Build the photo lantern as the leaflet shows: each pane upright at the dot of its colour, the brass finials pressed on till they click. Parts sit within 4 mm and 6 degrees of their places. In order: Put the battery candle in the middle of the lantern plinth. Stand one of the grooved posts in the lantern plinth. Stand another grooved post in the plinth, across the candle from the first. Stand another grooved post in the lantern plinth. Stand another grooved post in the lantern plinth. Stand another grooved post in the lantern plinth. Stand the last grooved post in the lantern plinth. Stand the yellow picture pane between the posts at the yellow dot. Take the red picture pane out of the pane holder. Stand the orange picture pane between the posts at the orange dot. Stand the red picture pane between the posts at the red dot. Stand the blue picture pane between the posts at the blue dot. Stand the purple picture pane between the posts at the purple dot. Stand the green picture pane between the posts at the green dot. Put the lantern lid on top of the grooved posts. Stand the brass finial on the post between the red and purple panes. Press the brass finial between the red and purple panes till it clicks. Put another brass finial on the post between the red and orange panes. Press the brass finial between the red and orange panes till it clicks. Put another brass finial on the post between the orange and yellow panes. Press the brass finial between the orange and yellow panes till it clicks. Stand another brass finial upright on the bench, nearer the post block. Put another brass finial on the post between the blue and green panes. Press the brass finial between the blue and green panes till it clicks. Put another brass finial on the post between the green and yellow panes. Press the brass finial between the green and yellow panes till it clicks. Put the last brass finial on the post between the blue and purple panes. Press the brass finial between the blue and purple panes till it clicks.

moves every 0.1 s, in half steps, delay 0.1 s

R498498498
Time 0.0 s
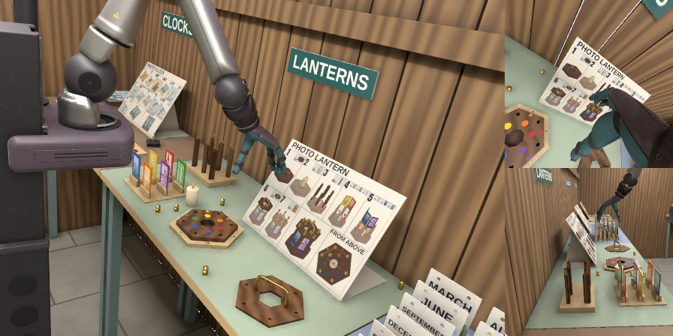C522 R519602504500600500587500549096t515488623i521606624m504606625r487607622l472604602e451476500

B497504500
B491515500
B483528500
B476539501
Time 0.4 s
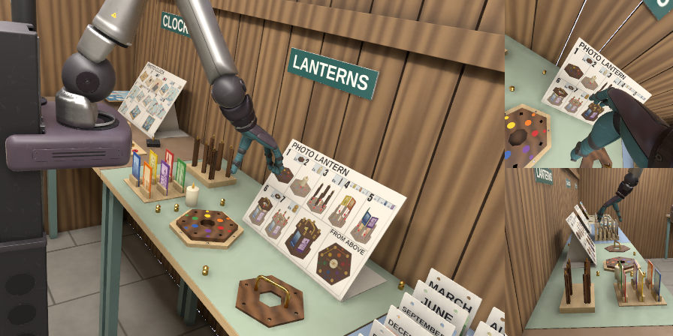C522 R511602508500600500587500549096t515488623i521606624m504606625r487607622l472604602e444476503

B472544501
B473544501
R502502498 B477538501
B483527500
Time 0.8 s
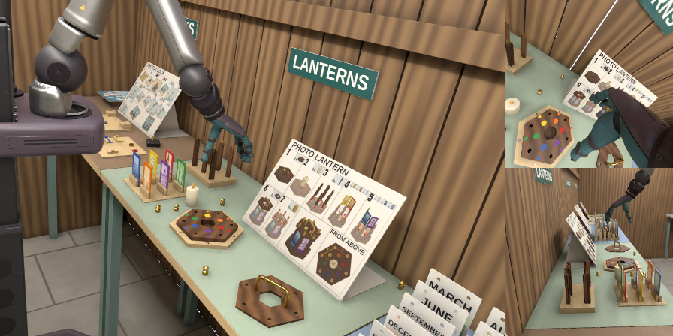C522 R491602520500600500587500549096t515488623i521606624m504606625r487607622l472604602e426476514

B492513500
hold
hold
hold
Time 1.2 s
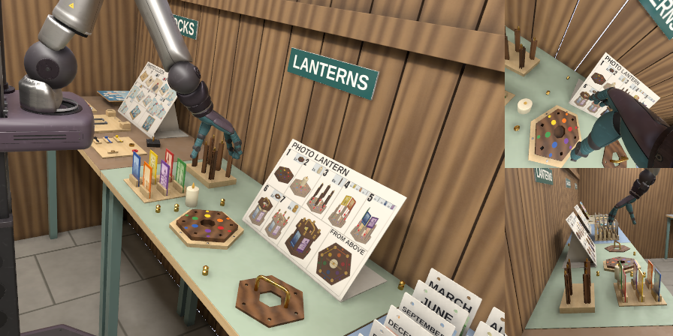C522 R491602520500600500587500549096t515488623i521606624m504606625r487607622l472604602e423476516

hold
hold
hold
hold
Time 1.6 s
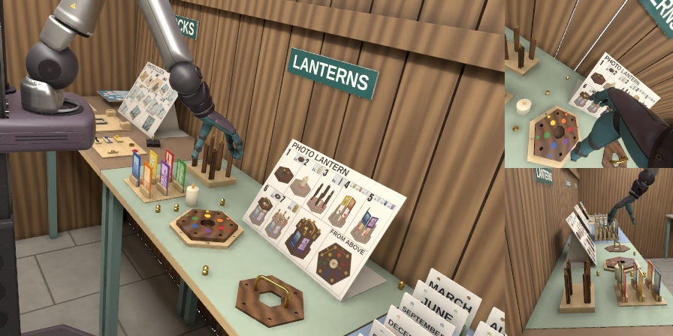C522 R490602520500600500587500549096t515488623i521606624m504606625r487607622l472604602e423476516

hold
Rm500497500
Ri498500500m500480498r500487501l500497502
Ri496500500m500453483r500460494l502476507
Ri495500500m502444459r502439468l506444494
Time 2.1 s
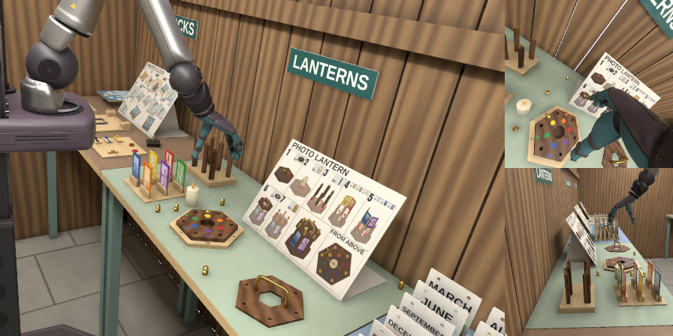C522 R490602520500600500587500549085t515488623i518605624m504570616r487578620l473589608e422476516

Rm503461454r503449451l507439465
Ri498500500m502485467r502475457l504462454
Rr501495478l501490464
Rl500501488
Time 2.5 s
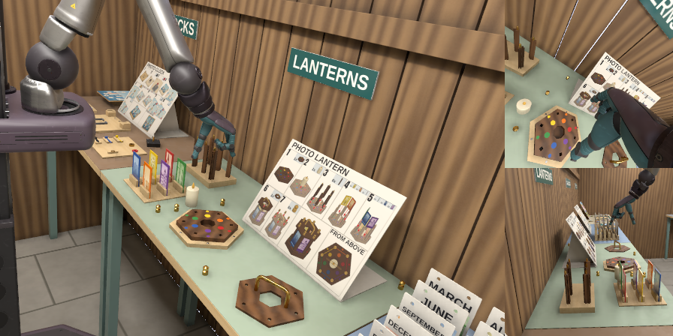C522 R490602520500600500587500549072t515488623i516605624m506544575r490539572l478538565e422476516

Rt500502501i500498501r500501494l501501495
R493508511500494500500t500512501i500489501
R484522528500488500500
R475542551502478498500t500513501i500487501
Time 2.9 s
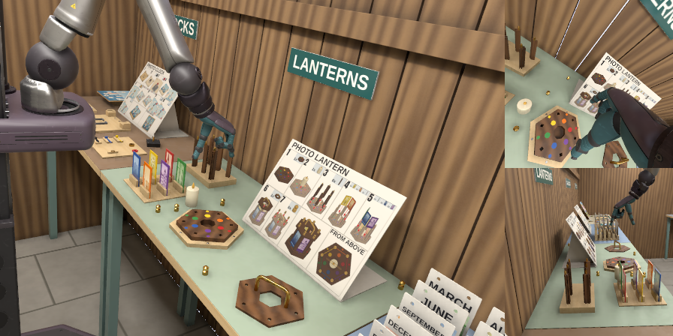C522 R489603522500600500586500552059t515496625i516595625m506544575r490540566l479539560e424477516

R466558569502472498500i499494500
R461568582502466498500t500505499i500494500
R460570586502464498500t500502500i500496500
R460572588502462498500t500503500i500497500
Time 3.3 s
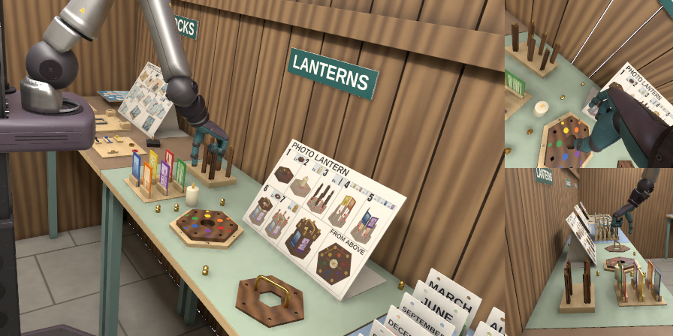C522 R484614535501600501575499567046t515505625i515587625m506544575r490540566l479539560e432482522

R458572586502464498500t500503500i500498500
R460574584504464498500
R463576578504464498500t500499500i500499500
R473572557504472498500t500506500i500491500m500500498r500500499l500500499
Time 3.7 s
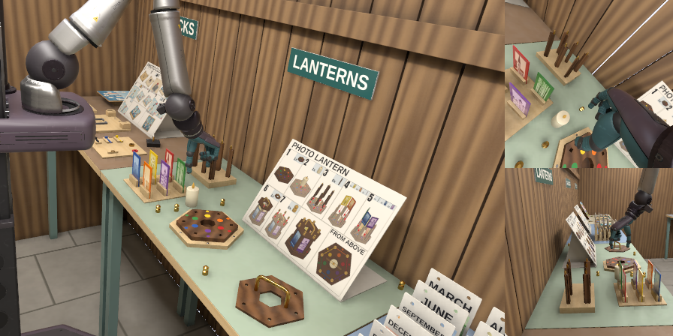C522 R477627550501600502558497581043t515507625i515586625m506544575r490540566l479539560e441492532

R483562532502482498500t500499500i500498500m500499500r500500499l500501500e540560542
R491542511t500509500i500492500m500500498r500500498l500500499e527542528
R496522500500496500500t500499500i500505500m500500501r500500501l500500501e513522515
Rr500500501
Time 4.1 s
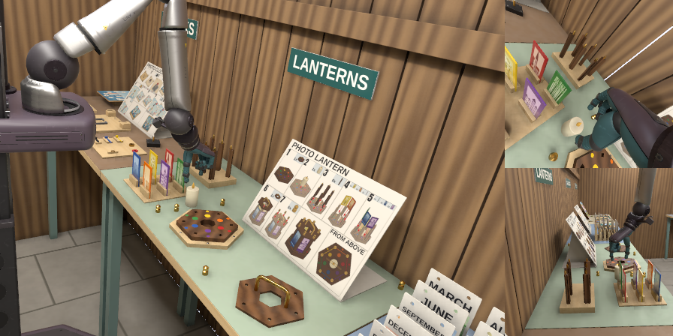C522 R475636555502600503551497586035t515512625i515579626m506544573r490540565l479539559e447500538

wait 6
R498498498
hold
hold
R500522496
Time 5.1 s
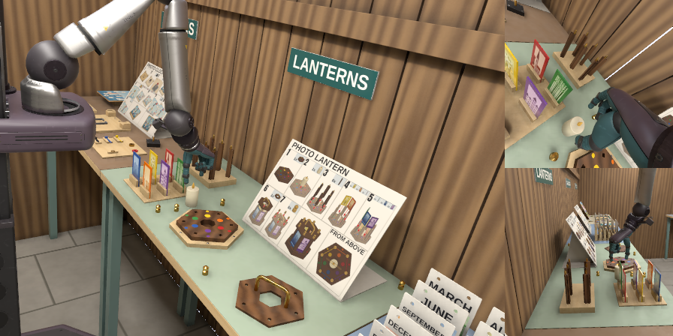C522 R475636555502600503551497586041t515509625i515585625m506544574r490540566l478539560e447500538

R500548496502500500500
R500566496
R500562498
R498542496
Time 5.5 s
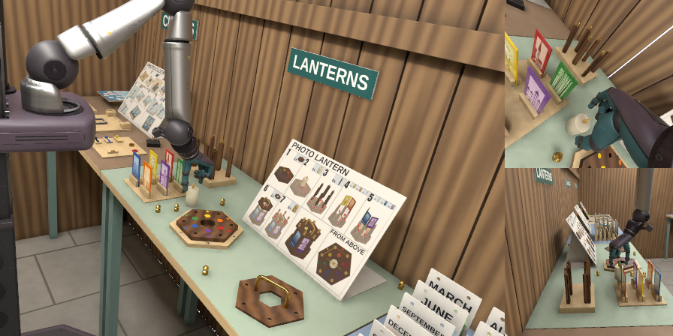C522 R475647554501600504551496586041t515509625i515585625m506544574r490540566l478539560e453509540

R498520496
hold
hold
hold
R500502500t500503500i500495500
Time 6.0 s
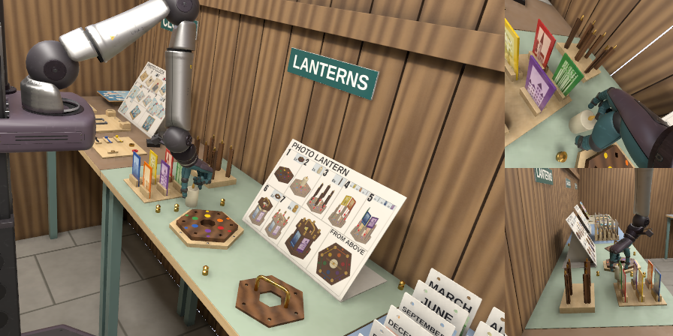C522 R475648554502600504551496586041t515509625i515585625m506544574r490540566l478539560e454512541

R500504500
R500504500i500495500
Rt500503500i500495500
Ri500495500
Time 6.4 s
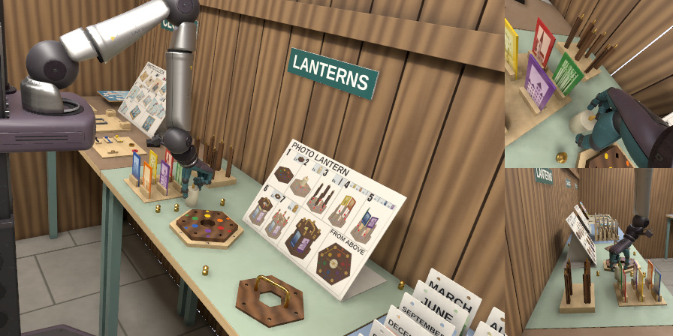C522 R475649554502600504551496586034t515512625i515578626m506544574r490540566l478539560e455512541

Rt500503500i500495500
Rt500503500i500495500
Rt500504500i500495500
Rt500505500i500495500
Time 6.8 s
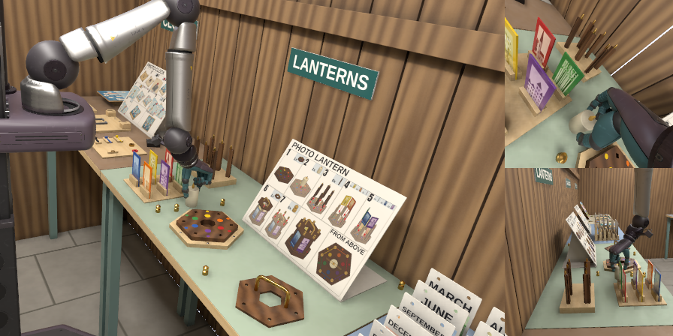C522 R475649554502600504551496586028t515515625i515573626m506544574r490540566l478539560e455512541

Rt500505500i500495500
Rt500506500i500495500
Rt500504499i500496499
Rt500512497i501488497m500500498r500500498l501500498
Rt501519495i502481494m500500497r500500497l501500497
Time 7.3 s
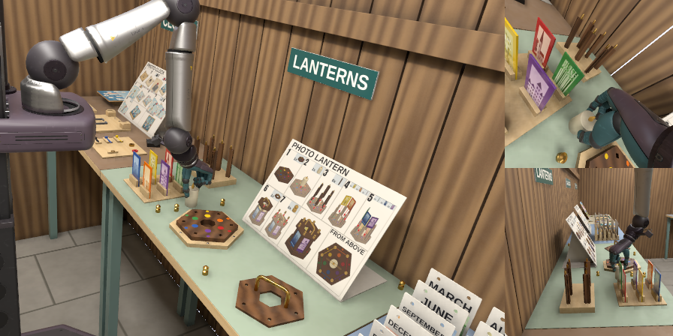C522 R475649554502600504551496586022t515520624i515569625m506544573r490540565l479539559e455512541

Rt502522495i503479494m500500497
Rt502522495i503478494m500500497r500500497l501500497
Rl502498500
hold
Ri503479493
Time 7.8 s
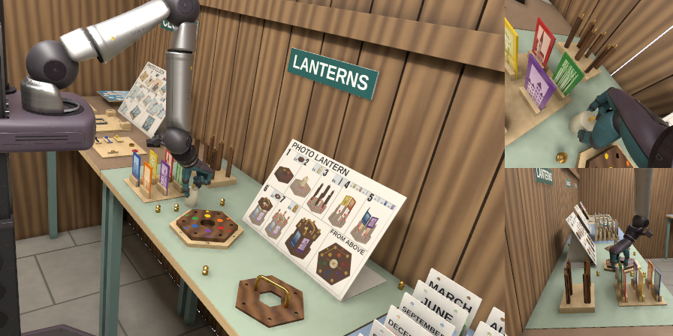C522 R475649554502600504551496586021t515520624i515568626m506544570r490540562l480537557e455512541

Rl501499501
Rl501499501
Rl501499502
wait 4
R498480498
R498462498
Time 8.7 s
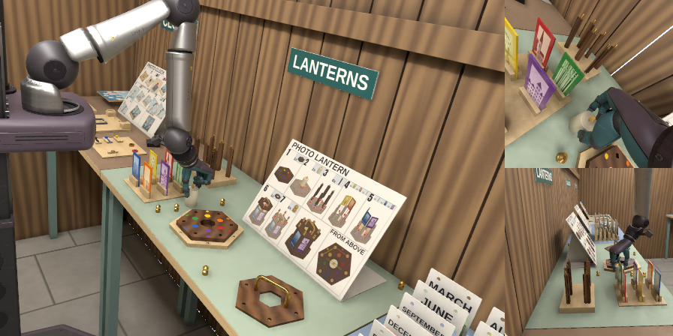C522 R475648554502600504551496586021t515520624i515568625m506544570r490540562l481536559e454512541

R498450498
R500452498
R500468498
hold
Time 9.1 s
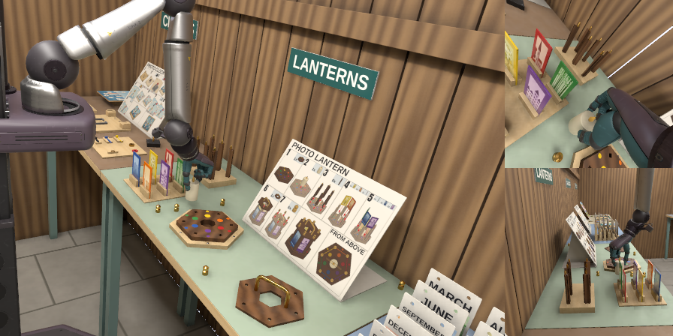C522 R475641554502600504551496586021t515520624i515568625m506544570r490540562l481536559e450504538

hold
hold
R508486477500502500500
R520474454500504500500
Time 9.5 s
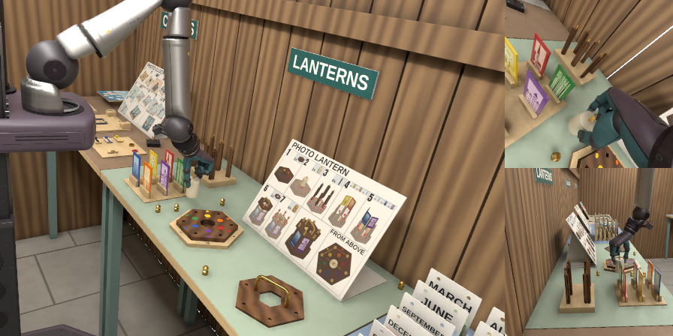C522 R476640554502600503551496586021t515520624i515568625m506544570r490540562l481536559e450504538

R531458425500506500500e496470452
R540450408500508500500
R545446395500510500500
R548450393500510500500
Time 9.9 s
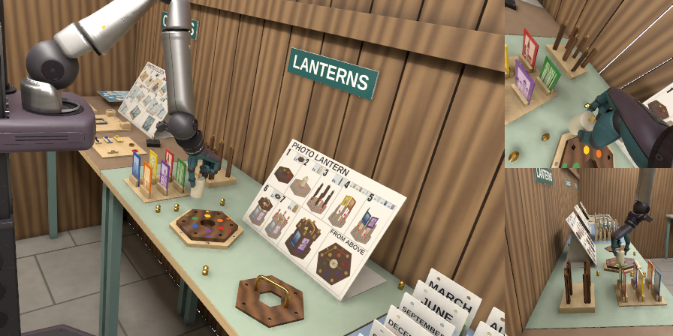C522 R482632540502600503555496583021t515520624i515568625m506544570r490540562l481536559e449498528

R548466391500508502500
R547490397500508502500
R536532416500508502500
R525564441500508500500
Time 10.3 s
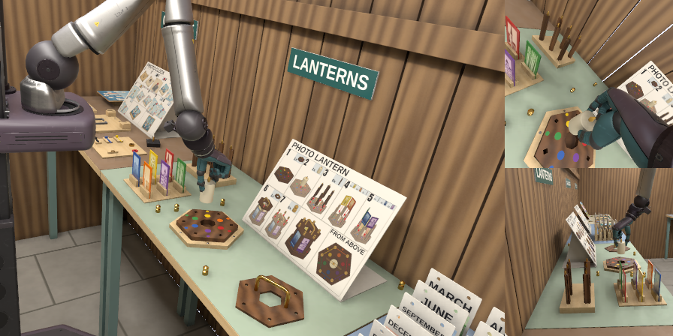C522 R490630522501600504559496581021t515520624i515568625m506544570r490540562l481536559e452498519

R511576469
R503564488
R498540496
hold
